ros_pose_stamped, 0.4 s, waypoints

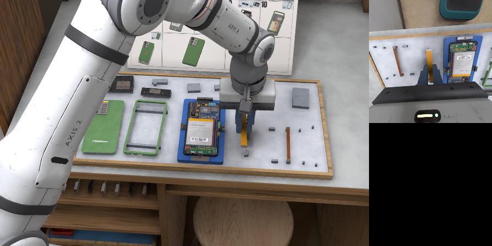R 530 -306 63, 1 -1 -100, -14 99 -1, 11. Base. Camera -281 -346 912, 68 14 -72, 19 -98 -1
pose: {position: {x: 0.5300, y: -0.3061, z: 0.0634}, orientation: {x: -0.068, y: 0.998, z: -0.003, w: 0.002}}
gripper: {position: 0.0107}
base: {forward: 0.0000, left: 0.0000, turn_left: 0.000}

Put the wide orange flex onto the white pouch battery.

pose: {position: {x: 0.5289, y: -0.2303, z: 0.0579}, orientation: {x: -0.060, y: 0.998, z: -0.002, w: 0.000}}
gripper: {position: 0.0000}
